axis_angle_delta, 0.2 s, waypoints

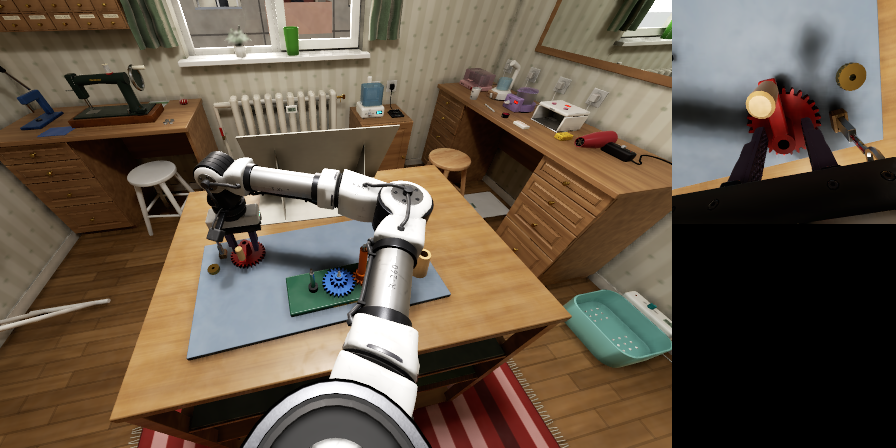R 680 232 45, 0 -1 -100, -17 98 -1, 39. Base. Head 0 44. Camera 252 0 542, 72 0 -70, 0 -100 0

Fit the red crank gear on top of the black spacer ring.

position: -0.1 0.0 -0.1; rotation: -0.17 0.11 -0.98 0.5; gripper: 0.0
base: 0.0 0.0 0.0
